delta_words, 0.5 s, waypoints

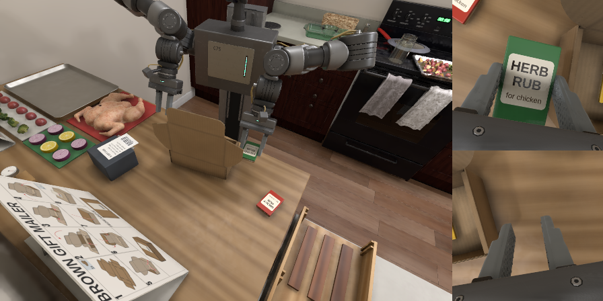R -203 496 686, -16 92 -36, -93 -1 37, 30. L 120 536 541, -16 90 -41, -93 0 37, 55. Base. Camera 642, 5 71 70, 100 -6 0

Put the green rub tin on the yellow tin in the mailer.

R left 2 down 1 near 1 tipaway 0 L left 147 down 4 away 30 ccw 3 close 10 B500500500
